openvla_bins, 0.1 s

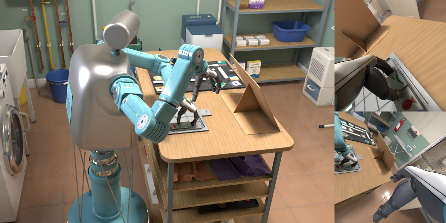R 147 -67 1450, -2 86 51, 75 -33 57, 96, tips 15 -12 123, 21 106 124, 4 106 125. L 95 57 1887, -16 86 49, -96 -3 -26, 56, tips 15 -11 125, 24 -82 126, 7 -82 125. Base. Camera 1050, 2 -86 -52

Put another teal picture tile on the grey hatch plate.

128 128 128 128 128 128 255 128 128 128 128 128 128 128 128 128 128 125 127 128 127 128 170 128 128 128 128 126 128 128 127 128 128 128 128
